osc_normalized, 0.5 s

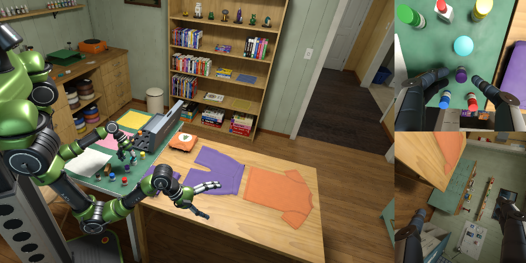R 624 -417 1120, 91 -27 -31, 38 25 89, 126, tips 0 -75 146, 12 74 147, -12 74 147. L 393 207 888, 0 1 -100, 71 -70 -1, 41, tips 0 30 145, 12 -29 147, -12 -29 147. Base. Camera 274 -916 1895, 38 72 -58, 90 -43 6

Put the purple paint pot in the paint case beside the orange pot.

[0.000, 0.000, 0.000, 0.000, 0.000, 0.000, -1.00, 0.000, 0.000, 0.000, 0.000, 0.000, 0.000, 0.000, 0.000, 0.000, -0.028, -0.051, -0.180, 0.000, 0.000, 0.000, 0.34, 0.000, 0.000, 0.000, 0.000, 0.000, 0.000, 0.000, 0.000, 0.000, 0.000, 0.000, 0.000]
